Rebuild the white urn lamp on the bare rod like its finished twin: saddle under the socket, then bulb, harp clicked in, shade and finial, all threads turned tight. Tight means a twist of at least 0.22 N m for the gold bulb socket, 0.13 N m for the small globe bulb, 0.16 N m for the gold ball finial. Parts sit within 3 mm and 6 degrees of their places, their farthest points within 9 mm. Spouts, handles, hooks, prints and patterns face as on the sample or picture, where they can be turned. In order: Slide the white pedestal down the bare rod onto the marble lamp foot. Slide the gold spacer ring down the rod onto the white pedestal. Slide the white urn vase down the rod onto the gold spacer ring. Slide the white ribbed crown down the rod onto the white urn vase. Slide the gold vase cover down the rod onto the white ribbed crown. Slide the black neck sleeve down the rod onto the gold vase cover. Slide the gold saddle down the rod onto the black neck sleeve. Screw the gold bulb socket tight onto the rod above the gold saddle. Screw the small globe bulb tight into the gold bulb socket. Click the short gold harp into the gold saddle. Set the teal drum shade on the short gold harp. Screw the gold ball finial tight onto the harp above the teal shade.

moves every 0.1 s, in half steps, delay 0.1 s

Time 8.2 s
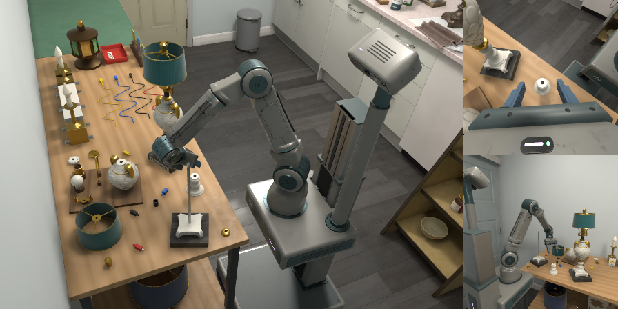C542 R476759523528576558592496461065e526659513

R509580514501510506500e455528519
R507554510
R505528506500502503500
hold
hold
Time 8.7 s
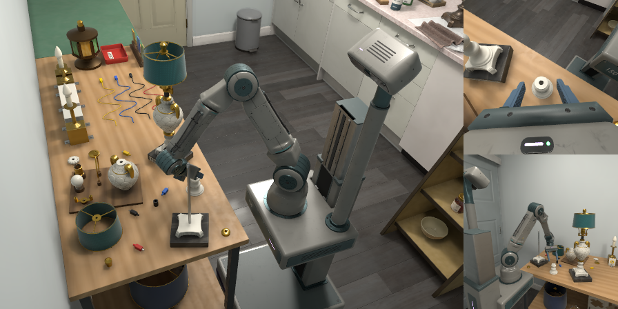C542 R478774526530576557589500455065e516664517

hold
R503518502
R504536508
R506548512
R506548512
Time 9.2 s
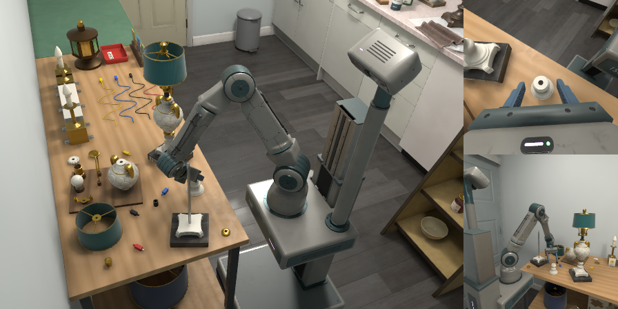C542 R479780528530576557589499455065e512667518

R504538508
R502524507
R502510504
R502504501
hold
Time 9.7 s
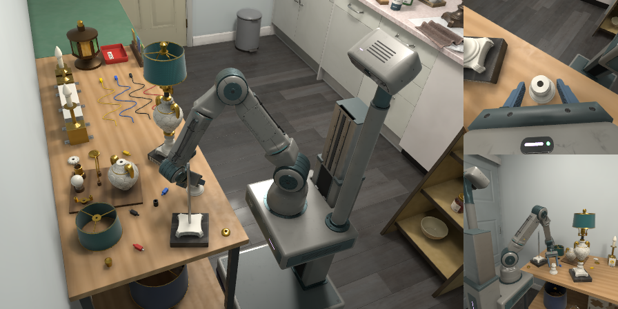C542 R480786529529576557589500455065e509669518

R500500500500500500460
R500500500500500500460
R500500500500500500460
R500500500500500500490
R500500500500500500490
R500500500500500500490
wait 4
R500484500e511492506
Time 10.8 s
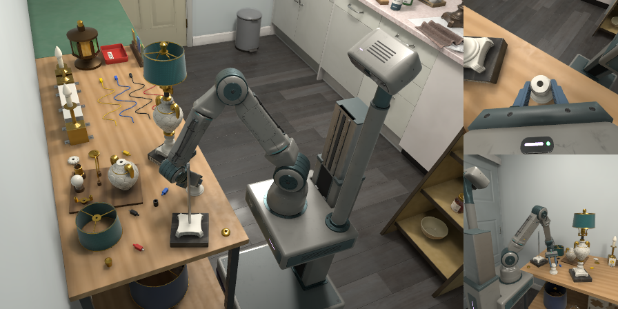C542 R480786529529576557589500455040e509670518

R498464499e525484504
R498444499e538472496
R498430496e547466491
R495408494500496500500
R489390489500494500500
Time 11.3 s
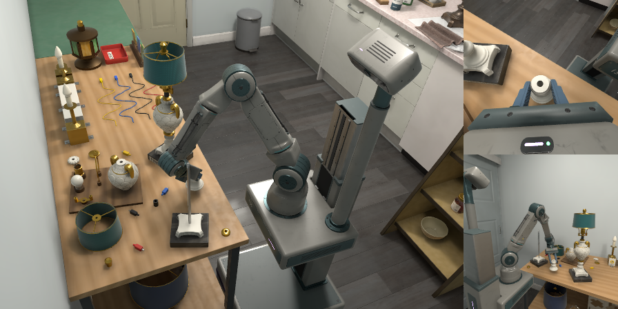C542 R480773529529577557589499455040e520662517

R483380479501490498500
R479380471501484498500
R481380463500478500500
R481382455500472500500
R485386451500464500500
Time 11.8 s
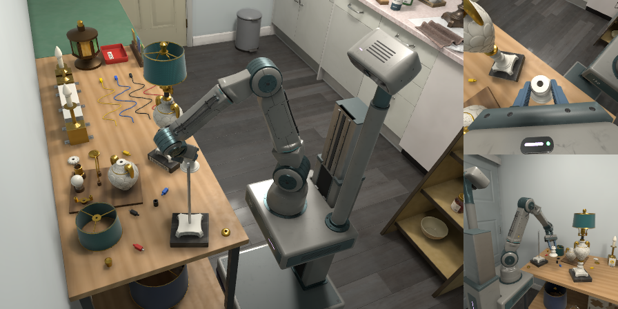C542 R475742521521577560595499468040e537653508

R487390445501458498500
R495390441502452501500
R499392436502448501500
R505396431500444500500
R510400427500440500500
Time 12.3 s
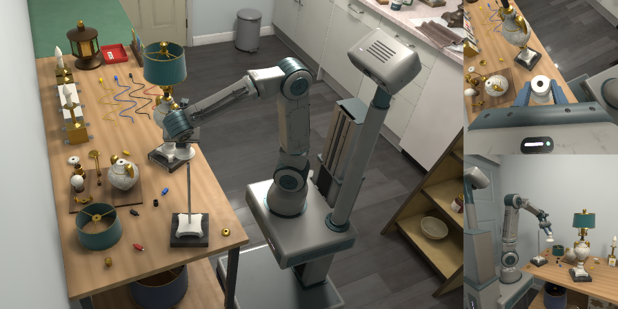C542 R472716508497577564600500505040e554650501

R515408421500440500500e593500468
R520420415502444501500
R517448415502452501500
R515476421500462500500
R509498439500476500500
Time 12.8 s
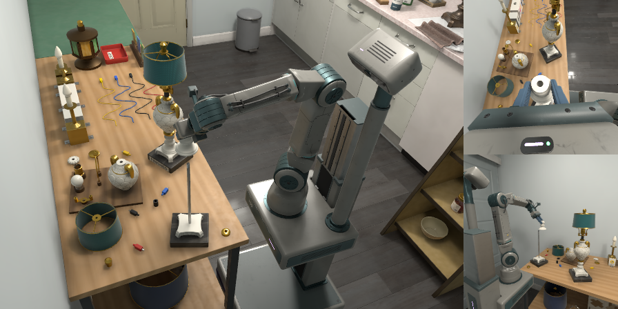C542 R477694485464576554583500556040e576650494

R504510458500484500500
R501512476
R500508487498496499500
R499504494
R501502498500498500500
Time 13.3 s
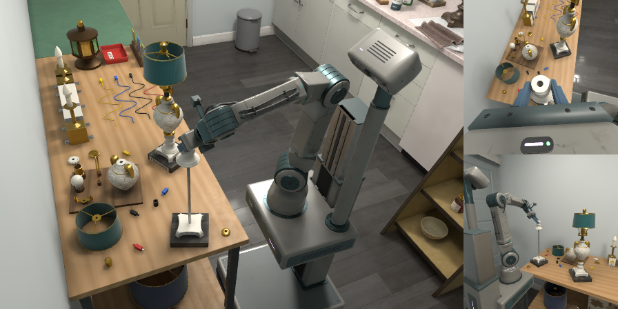C542 R477696476459577549576499565040e576650494

hold
hold
R500506503
R502512501
R502516501
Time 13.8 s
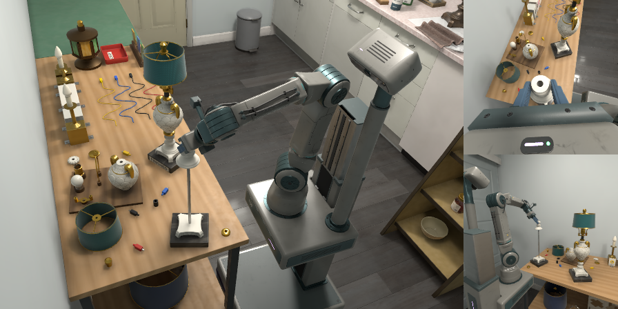C542 R478697476459577549576500565040e576650494

R500514500
R500514500
R502516501
R500520500
R500528500
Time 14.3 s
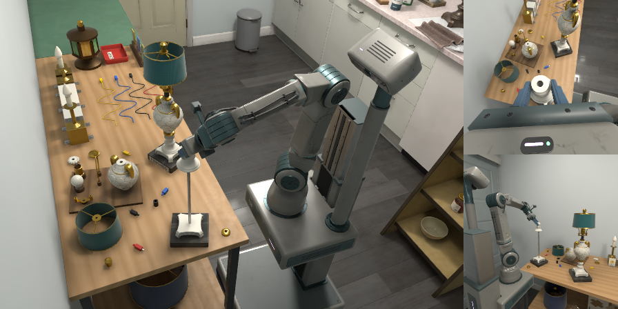C542 R478701476459577549576499565040e577650494

R500548500
R500564500
R500578500
R500586500
R500590500
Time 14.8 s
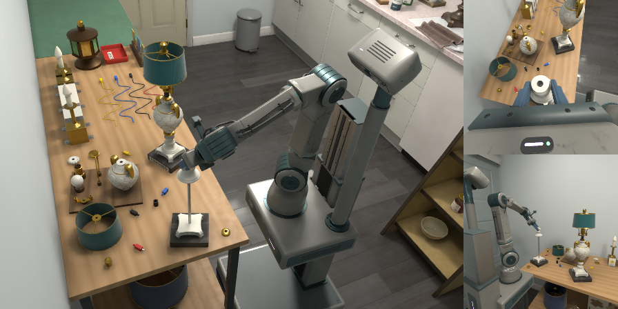C542 R478717476459577549576499565040e572649495

R500590500
R501590498
R501588498
R500588500
R500590500
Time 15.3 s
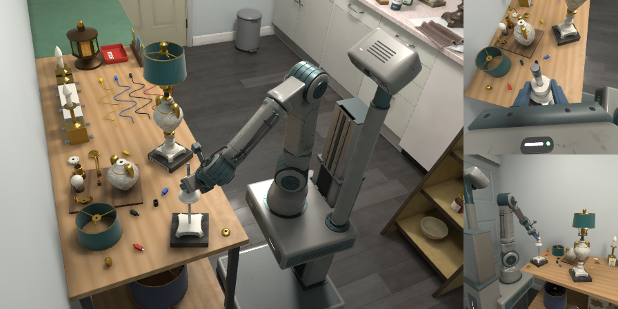C542 R478741476458576549576499565040e556650498

R500590500
R500588500e400522509
R498582499
R500574500
R501556498
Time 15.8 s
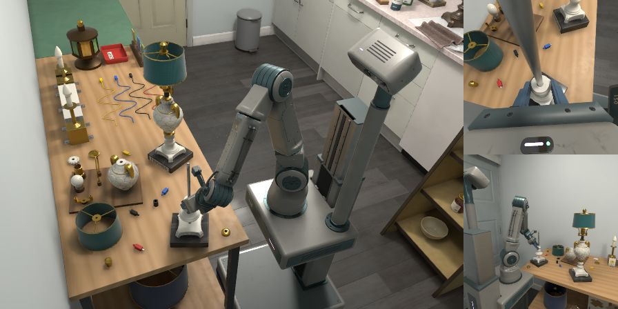C542 R478762476458577549576499565040e535654500

R500538500
R500522500
R500514500
R502506501
R500502500
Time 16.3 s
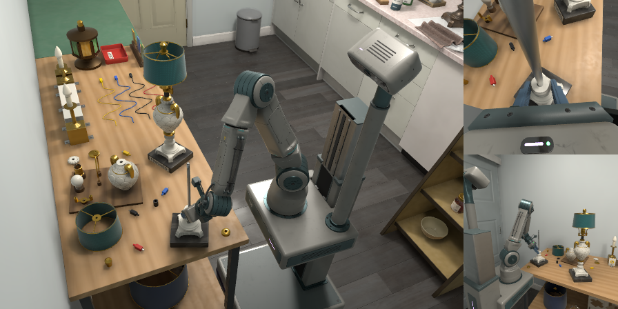C542 R478772476458577549576499565040e525658498

hold
hold
R500500500499500502513
hold
R502500501500500500500
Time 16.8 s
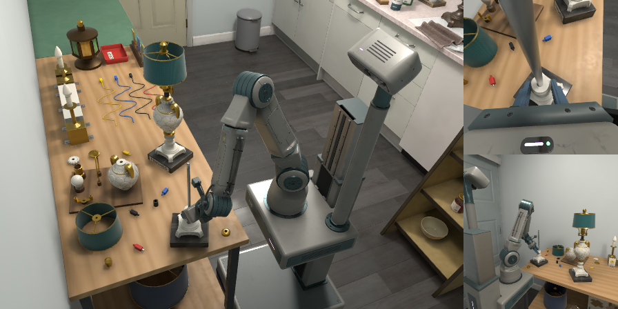C542 R478772476458577549576500565052e524659498

hold
hold
hold
R510492487
R523486473
R537478458
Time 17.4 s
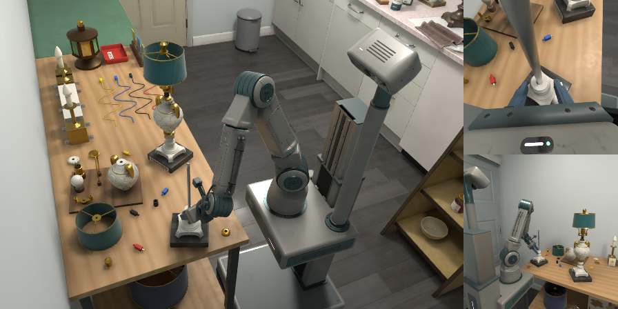C542 R480771474458577549576500565053e526658497

R547472452500498500500e525492487
R562456455500496500500e553480493
R574442466500494500500e587468499
R570434488498494499500e622462508
R555432510498494499500
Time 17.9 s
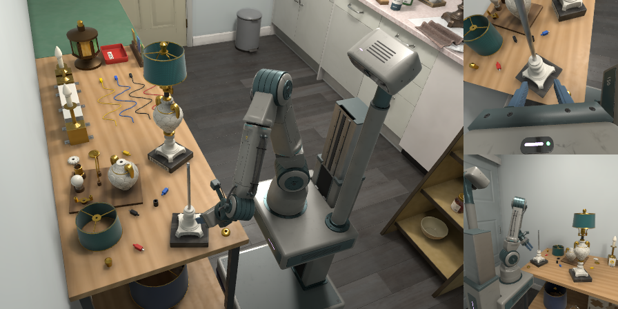C542 R494760464456576547573500568053e537654495

R545432524500494500517
R534426534500494500500e701502501
R522422544500492500500e679518514
R505414556498490499500e646526529
R488406569500490500500
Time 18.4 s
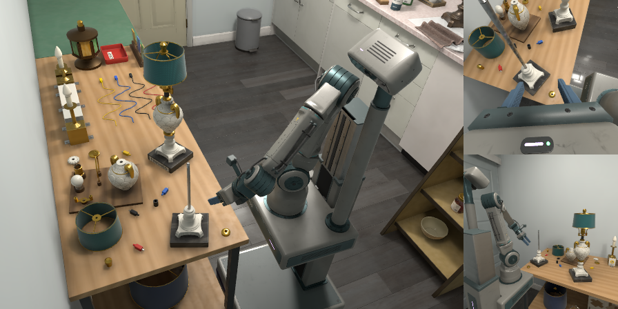C542 R504741473453577543569501572070e584651496

R468404574500490500500
R450408575500490500500
R436418574500490500500
R422426572502490501500
R411436570500490503500
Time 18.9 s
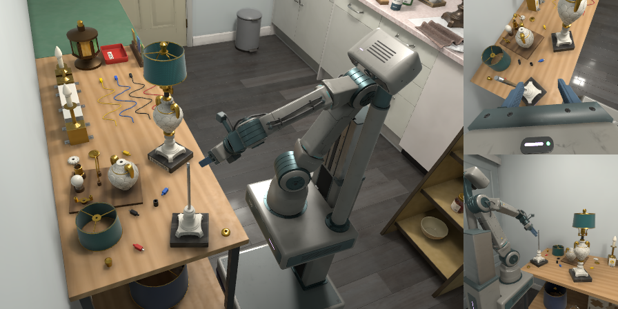C542 R492718491450578537562502578070e602656503

R402446569500490503500
R394456565502490501500
R391466563503492502500
R387476562502492504500
R387486562502492504500
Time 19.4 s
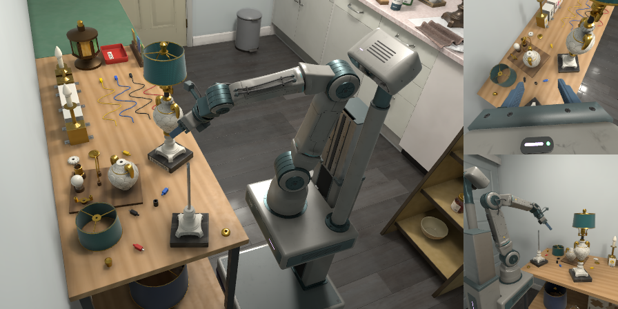C542 R466706509446577533555503583070e586651504

R385498561500492503500
R384508560503494502500
R385518561503494502500
R388528560502494504500
R391538560502496504500
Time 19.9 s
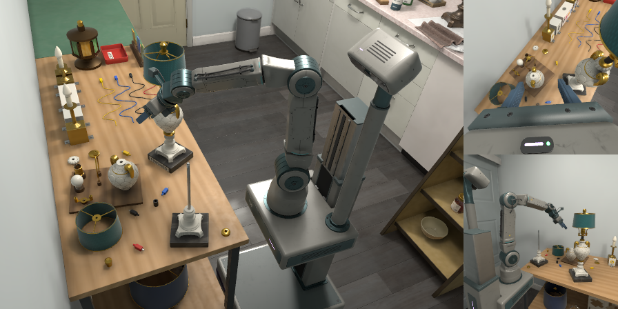C542 R434708527442576531549502587070e554650504

R394548560502496504500
R397556559
R402564559502498504500
R408572558502498504500
R411578557502498504500
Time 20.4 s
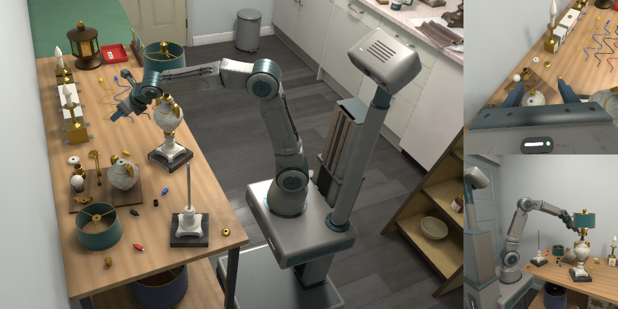C542 R408722543440574531547502588070e527657509

R416584557502498504500
R421592553
R427596550500498503500
R429600549500498503500
R435606546502498504500
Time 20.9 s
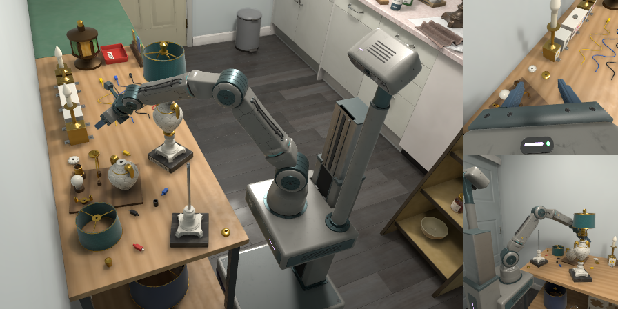C542 R388745559438572531546501589070e504673517

R442610543
R445614539502500501500
R449616537500500503500
R454616530500500503500
R461610525
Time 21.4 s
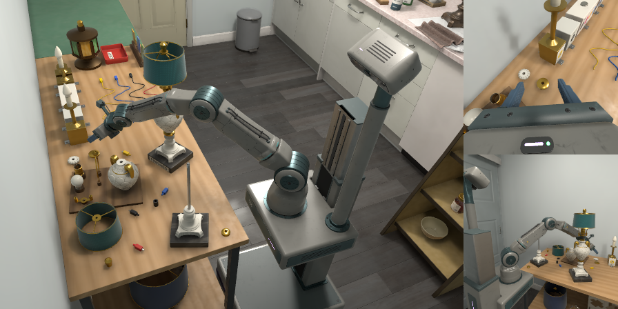C542 R375770569437570532545500589070e490691524

R468592516
R478570509
R489540504
R497518500
R500504500502500501500
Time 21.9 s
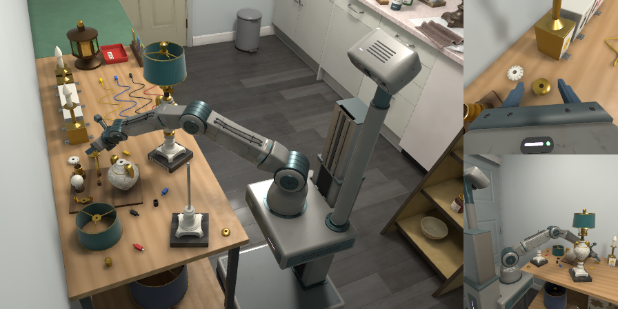C542 R369789573436570532545500589070e481708527

hold
hold
hold
R497512500
R493526502
R489536504
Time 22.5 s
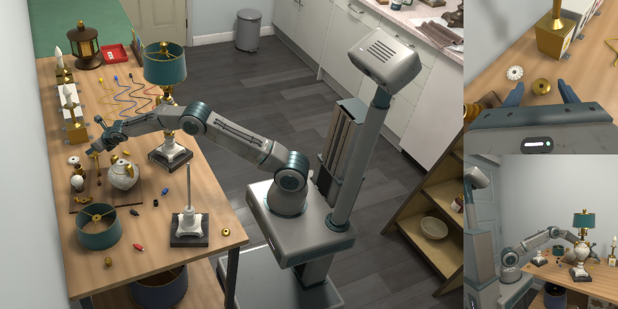C542 R369789573436570533545500589070e480709527

R489534504
R492528504
R495520504
hold
R500502500
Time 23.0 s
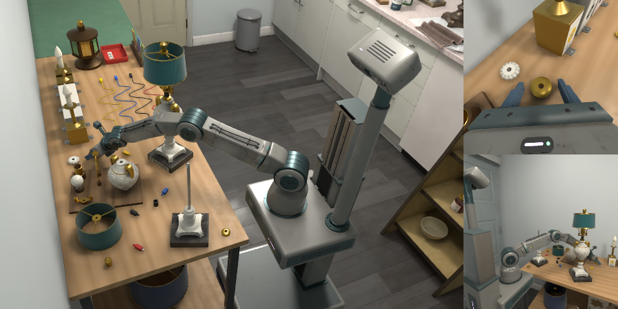C542 R366798574436570533545500589070e478717528

R500500500
R500500500500498500460
R500500500500498500460
R500498500500500500460
R500500500500500500490
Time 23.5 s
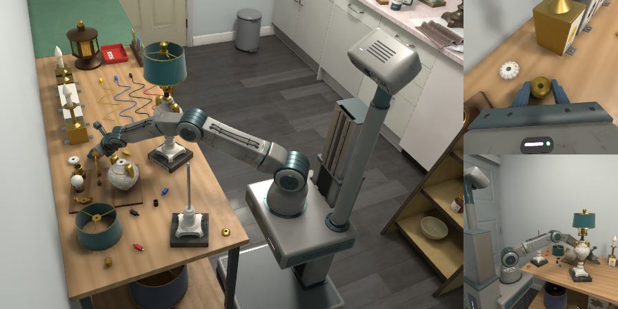C542 R366798574436570532545500589044e478717529

R500500500500500500490
R502500501500500500490
hold
hold
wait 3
R500480500
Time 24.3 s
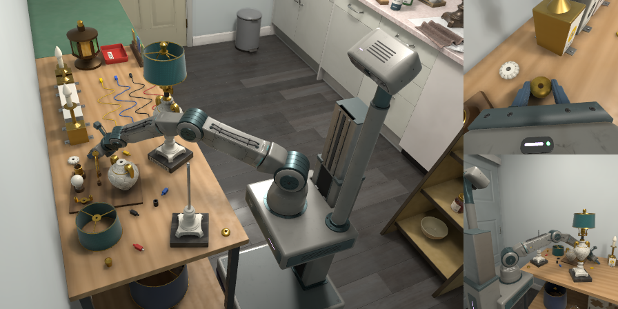C542 R366798574436570532545500589044e478717529

R500458500
R501428498500502500500
R504408495500504500500
R510388487500506500500
R517378481500508500500
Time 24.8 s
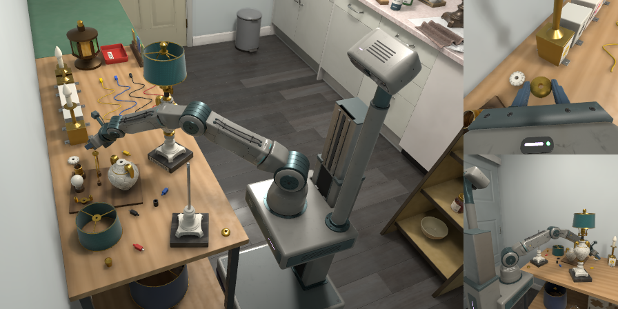C542 R367782573436570534546500589044e481709528

R525376471500508500500e538418471
R533382460498508499500
R545392448500508500500
R553400437500510500500
R563412427501510498500
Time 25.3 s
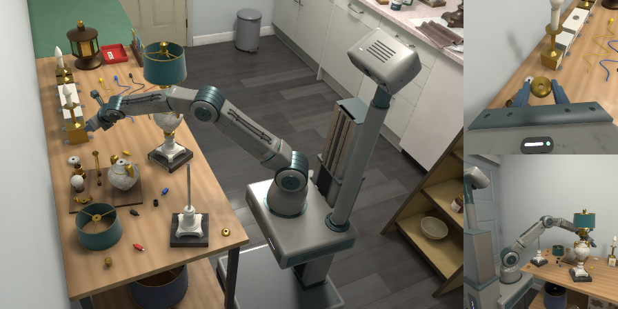C542 R375751563439569538553500585044e491688518

R571424424501510498500
R578438418500510500500
R581446414498510499500
R584454413500510497500
R587458413501512498500
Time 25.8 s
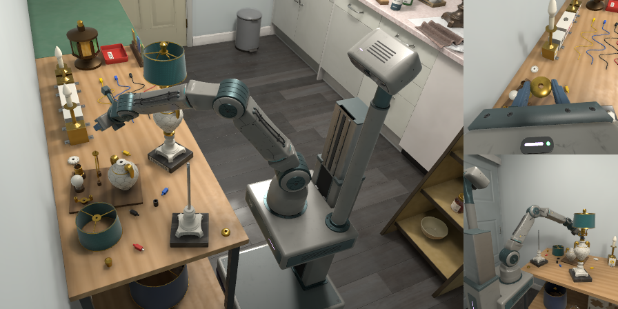C542 R397732540443570543561500580044e513665496

R590462413500512500500
R591462414500510500500e589458473
R593462418501510498500
R595462419501510498500
R596462420500508500500
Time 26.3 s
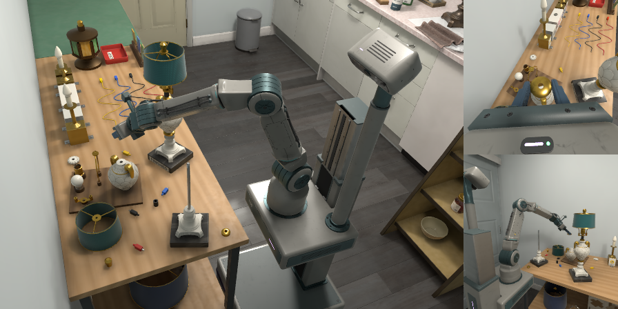C542 R421722517447569549568500574044e536655489

R598460424500508500500
R599456427498508499500
R599456427500508497500
R602456429501508498500
R604458431501508498500
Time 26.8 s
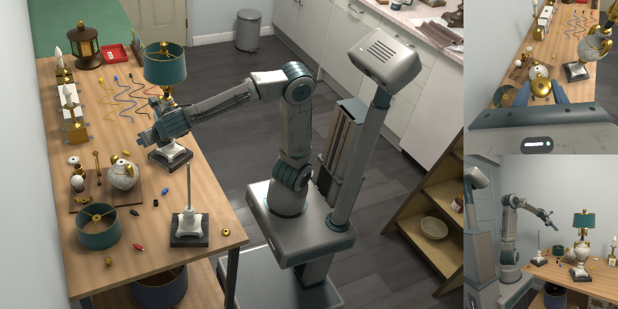C542 R447711498450569552572500569044e556650499

R605464429500506500500
R602472429500506500500
R594486433
R581500441501504498500
R558510457
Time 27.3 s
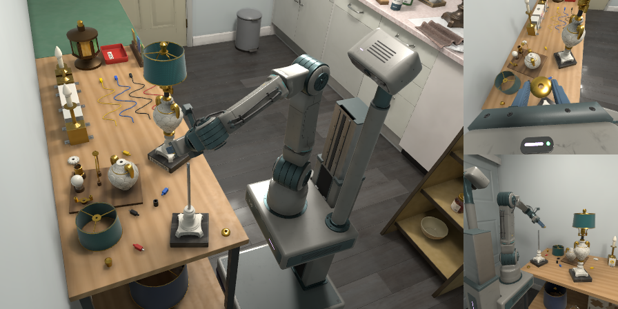C542 R470705483452569554575500566044e564649506

R536514470
R519514482
R511510489
R505506494
hold
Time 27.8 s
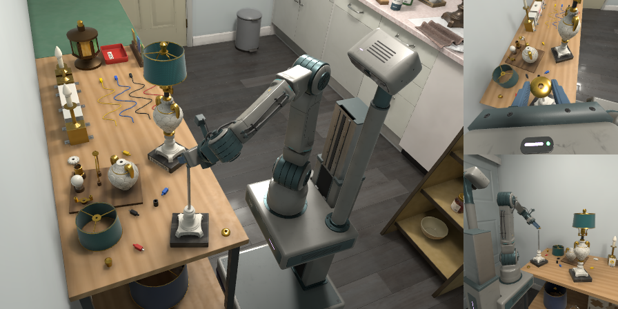C542 R478708477453569555576499566044e565649506

hold
hold
R500506500
R500514500
R500516500
R500516500
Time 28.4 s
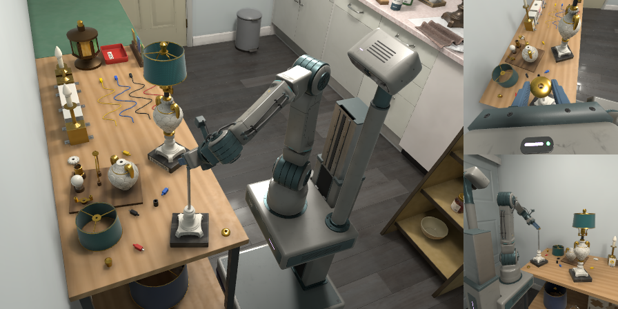C542 R478710476453569555575499566044e565649506

R500516500
R500516500
R500520500
R500530500
R500548500
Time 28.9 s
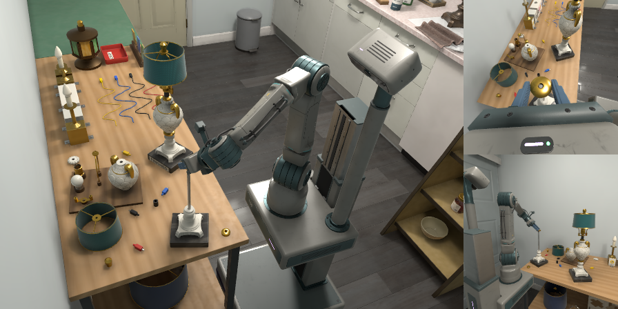C542 R478714477453569555575499566044e564649505

R498566499
R499580502
R500586500
R500588500
R500590500
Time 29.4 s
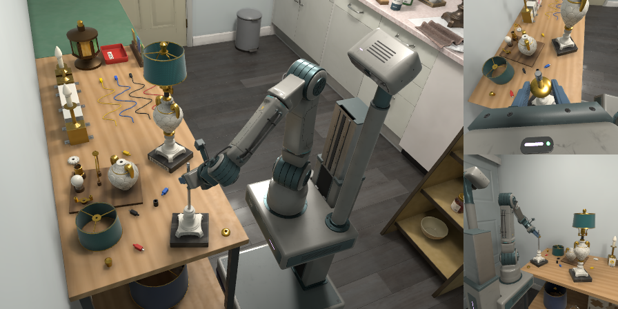C542 R478731477453569555576499565044e560649499

R500590500
R501588498
R501580498
R500570500
R500554500
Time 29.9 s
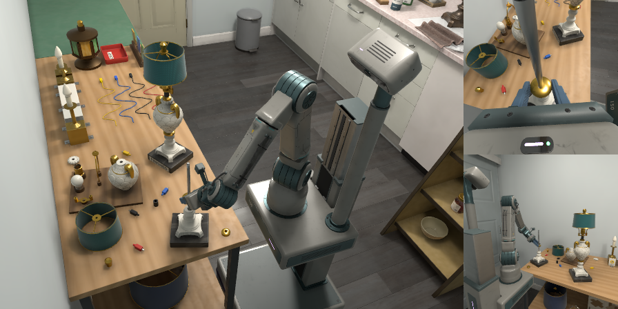C542 R478756477453569555576499565044e550652483

R500536500
R500522500
R500516500
hold
hold
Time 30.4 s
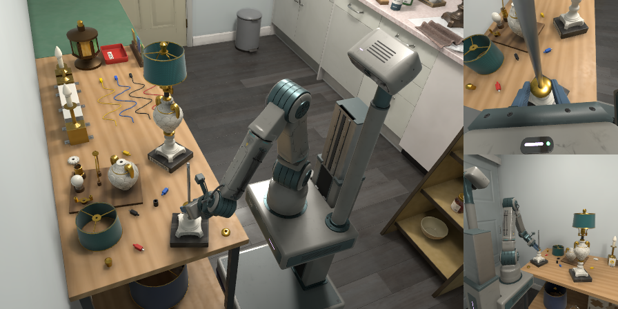C542 R478764477453569555576499565044e547654479

hold
R500500500500500500515
hold
hold
hold
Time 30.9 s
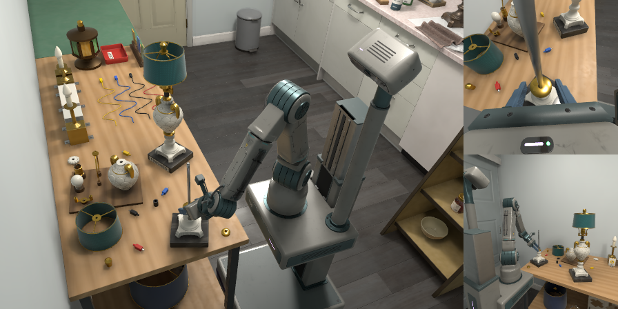C542 R478764477453569555576499565059e547654479

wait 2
R510492487
R521486473
R528480461
R524478453
R500474447500500497500
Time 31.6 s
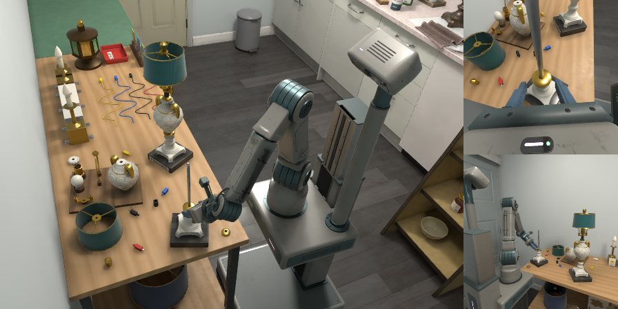C542 R482761470453569555576499565059e549654479

R469470446498500496500
R435466463498500496500
R411462487499500494490
R398462518498500493500
R393464544498498493500
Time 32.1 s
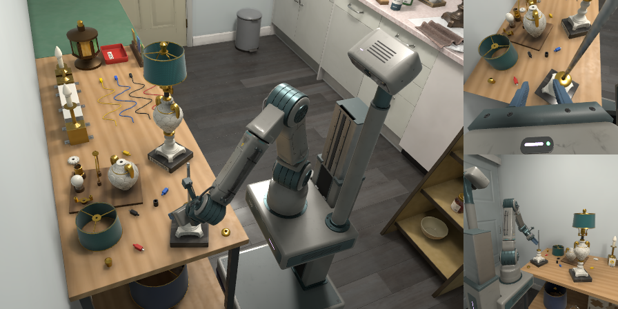C542 R465751463457572554576496565049e544656476

R397468565496496495500
R406474577498494496500
R411480586497492498500
R417484592497490498500
R422488599496488499500
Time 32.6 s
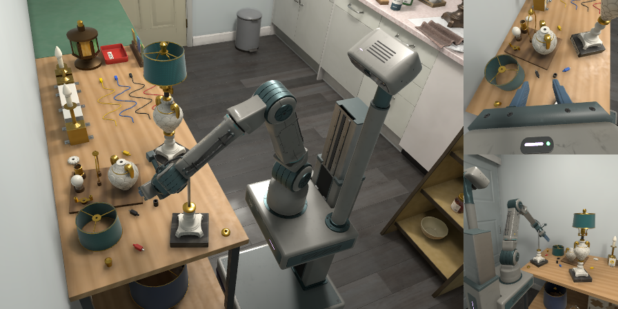C542 R443746480457575550572495569049e538656480

R428494601496486499500
R432502604496484502500
R441512606496486502500
R453526598498488503500
R464538583498490503500
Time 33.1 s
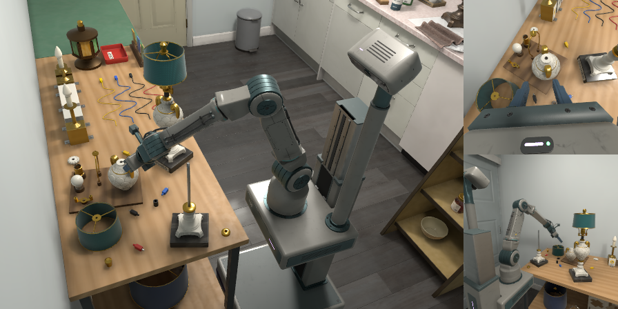C542 R425746507452577542564498577049e531657488

R477544556499492502500
R487538530499496502500
R494522508
hold
hold
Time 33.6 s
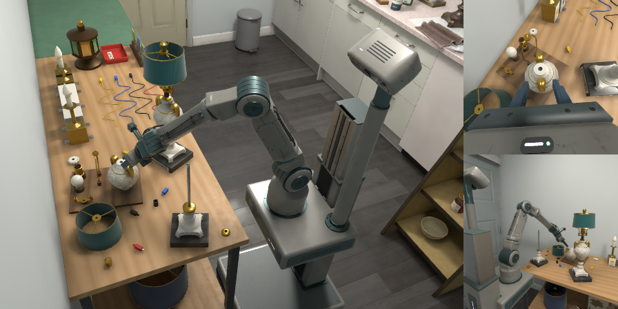C542 R421755518449577539560500580049e523660490

hold
R496520502
R492540507
R487554510
R487554510
R491544508
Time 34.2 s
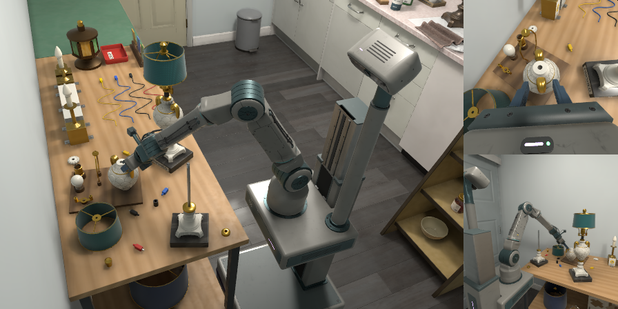C542 R419762519449577539560500580049e519663488

R495528504
R499512502
hold
hold
R500500500500498500460
